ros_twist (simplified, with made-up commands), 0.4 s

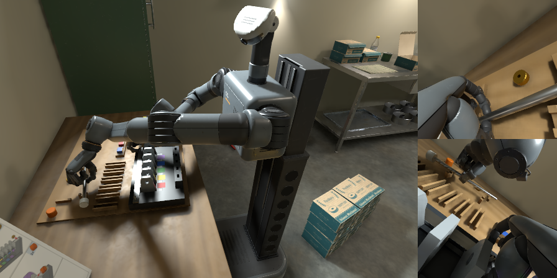R 486 -154 39, 5 1 -100, 100 -6 5, 7, tips 17 29 108, 25 60 110, 6 45 63, -14 43 56. L 684 9 34, -10 24 -97, -86 -51 -4, 0, tips 16 -33 107, 24 -52 108, 6 -45 63, -14 -43 56. Base. Camera 394 718 673, -20 -80 -56, -97 23 2

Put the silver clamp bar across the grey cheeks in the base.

right_twist: {linear: {x: 0.000, y: 0.000, z: 0.000}, angular: {x: 0.00, y: 0.00, z: 0.00}}
right_gripper: {position: 0.000}
right_thumb: {thumb_x: 0.004, thumb_y: 0.001, thumb_z: -0.001}
right_index: {index_x: 0.000, index_y: -0.001, index_z: -0.003}
right_middle: {middle_x: 0.000, middle_y: 0.000, middle_z: 0.000}
right_ring: {ring_x: 0.000, ring_y: 0.000, ring_z: 0.000}
left_twist: {linear: {x: 0.004, y: -0.002, z: -0.005}, angular: {x: 0.00, y: 0.00, z: -0.31}}
left_gripper: {position: 0.000}
left_thumb: {thumb_x: 0.000, thumb_y: 0.000, thumb_z: 0.000}
left_index: {index_x: 0.000, index_y: 0.000, index_z: 0.000}
left_middle: {middle_x: 0.000, middle_y: 0.000, middle_z: 0.000}
left_ring: {ring_x: 0.000, ring_y: 0.000, ring_z: 0.000}
cmd_vel: {linear: {x: 0.000, y: 0.000}, angular: {z: 0.000}}
